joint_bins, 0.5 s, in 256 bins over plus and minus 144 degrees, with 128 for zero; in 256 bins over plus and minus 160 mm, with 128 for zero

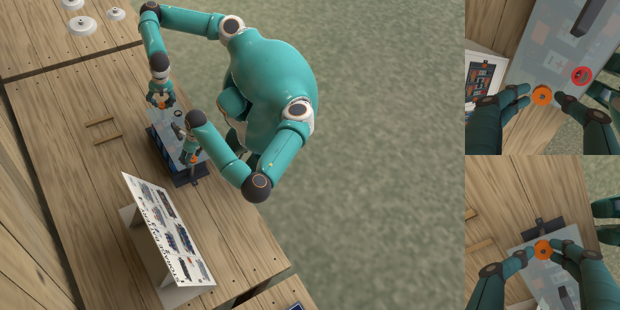R joints 79 62 -56 123 -86 97 98, 365 -165 155, 0 0 -100, -94 34 1, 21, tips 0 -20 145, 12 18 146, -12 18 145. L joints 90 56 -67 121 -85 92 -71, 364 111 153, 1 0 -100, -91 -40 -1, 37, tips 0 27 146, 12 -27 147, -12 -27 147. Torso joints 482. Base. Camera 764 818 1493, -34 -41 -84, -87 48 11

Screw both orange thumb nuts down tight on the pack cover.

128 128 128 128 128 128 128 13 128 128 128 128 128 128 128 128 128 130 129 126 128 129 127 183 75 128 128 128 128 128 128 128 128 128 128 128 128 128
